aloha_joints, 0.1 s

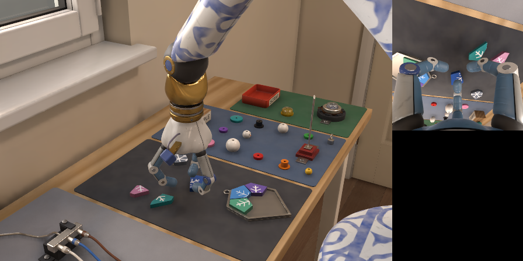R joints -16 37 -23 108 21 38 -2, 512 -24 822, 2 -2 -100, 95 -30 3, 39, tips 0 -27 132, 24 14 133, -24 13 132. Torso joints 493. Base. Camera 114 586 1322, 47 -75 -47, -85 -52 -1
[-0.279, 0.647, -0.409, 1.884, 0.371, 0.662, -0.040, 0.27, 0.000, -0.027, 0.132, 0.024, 0.014, 0.133, -0.024, 0.013, 0.132, 0.493, 0.000, 0.000, 0.000]

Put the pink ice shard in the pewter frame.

[-0.310, 0.784, -0.453, 1.643, 0.429, 0.802, 0.212, 0.27, 0.000, -0.027, 0.132, 0.024, 0.013, 0.133, -0.024, 0.013, 0.132, 0.493, 0.000, 0.000, 0.000]
